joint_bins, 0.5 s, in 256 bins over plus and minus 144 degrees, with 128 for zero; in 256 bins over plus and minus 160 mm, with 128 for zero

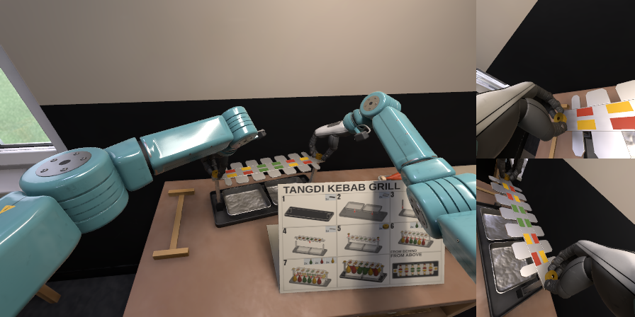R joints 75 29 -24 44 61 -81 -43, 663 -347 180, 0 0 -100, 78 63 0, 15, tips 16 33 124, 24 63 125, 6 63 125. L joints 93 -5 -87 57 49 -99 100, 607 13 180, 0 0 -100, -75 -66 0, 15, tips 15 -32 124, 25 -61 125, 6 -62 125. Torso joints 312. Base. Head -6 36. Camera 154 -9 563, 80 -8 -59, -10 -99 0

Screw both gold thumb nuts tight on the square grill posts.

123 130 128 140 121 130 147 0 128 128 128 128 128 128 128 128 128 128 134 128 137 127 134 120 1 128 128 128 128 128 128 128 128 128 128 128 128 128 128 128
